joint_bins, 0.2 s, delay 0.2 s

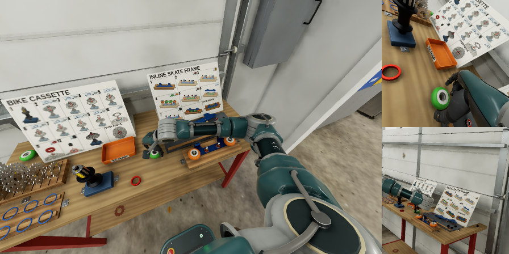R joints 63 40 -80 114 46 -62 40, 495 5 32, 0 0 -100, 79 62 0, 48, tips 15 4 124, 15 89 125, 6 44 74, -10 41 66, -21 39 59. Torso joints 697. Base. Head -23 48. Camera 126 -33 567, 62 -26 -74, -39 -92 0

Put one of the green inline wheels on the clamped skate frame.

127 128 127 127 127 129 128 127 128 128 128 128 128 128 128 128 128 128 128 128 128 128 128 128 128 128 128 128 128
